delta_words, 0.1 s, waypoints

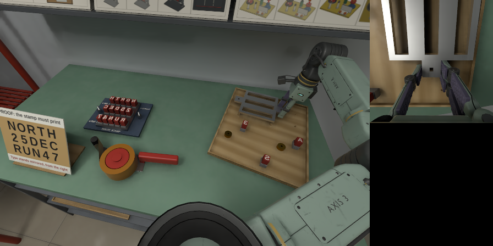R 403 501 497, -9 99 4, 43 0 90, 35. Base. Head 12 49. Camera 1335, 0 76 65, 100 0 0

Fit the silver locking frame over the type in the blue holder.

R right 2 up 10 near 1 tipaway 4 tipleft 8 close 8 B500500500 E502496
